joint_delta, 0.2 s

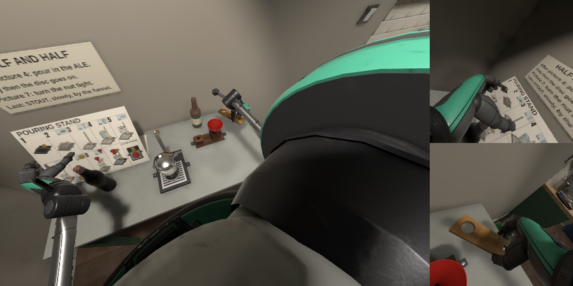R joints 1 26 9 90 -9 -84 74, 401 -511 134, 1 0 -100, 15 -99 0, 42, tips 15 17 124, 24 74 126, 6 74 125, -10 42 56, -22 42 51. L joints 0 18 -20 106 133 46 -35, 561 207 293, 90 -34 -26, -35 -94 -1, 88, tips 15 5 124, 21 -98 126, 4 -98 125, -13 -98 121, -28 -97 106. Torso joints 412. Base. Head -41 56. Camera 57 -47 709, 42 -37 -83, -66 -75 0

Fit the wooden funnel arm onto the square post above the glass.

R472518494583542494431485t504537488i498479495m499483495r500500500l501500500 L500500500499500500500500t500500500i500501500m500500500r500500500l500499500 B500500500 E501500
